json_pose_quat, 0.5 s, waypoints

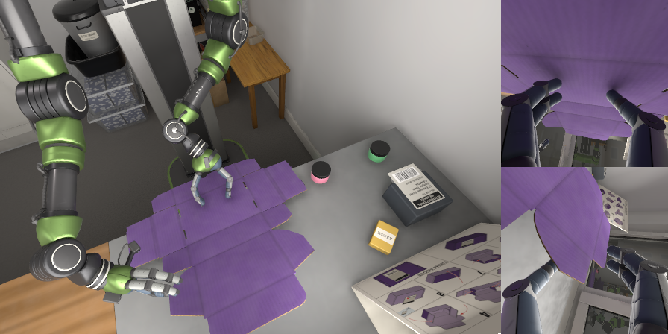R 670 -176 129, 49 82 -30, 7 31 95, 66, tips 0 -43 146, 12 41 147, -12 41 147. L 428 -18 25, 71 -15 -69, 13 99 -8, 66, tips 0 42 146, 12 -41 147, -12 -41 147. Base. Camera 847 -5 753, -54 15 -83, 38 92 -8
{"right": {"position": [0.670, -0.176, 0.129], "rotation": [0.186, 0.180, 0.786, 0.561], "gripper": 0.066, "thumb": [0.000, -0.043, 0.146], "index": [0.012, 0.041, 0.147], "middle": [-0.012, 0.041, 0.147]}, "left": {"position": [0.428, -0.018, 0.025], "rotation": [0.389, 0.043, 0.918, -0.063], "gripper": 0.066, "thumb": [0.000, 0.042, 0.146], "index": [0.012, -0.041, 0.147], "middle": [-0.012, -0.041, 0.147]}, "base": [0.000, 0.000, 0.000]}

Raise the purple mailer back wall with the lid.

{"right": {"position": [0.603, -0.181, 0.219], "rotation": [0.136, 0.055, 0.759, 0.634], "gripper": 0.063, "thumb": [0.000, -0.039, 0.145]}, "left": {"position": [0.430, -0.017, 0.015], "rotation": [0.382, 0.042, 0.920, -0.078], "gripper": 0.067, "thumb": [0.000, 0.043, 0.147]}, "base": [0.000, 0.000, -0.001]}
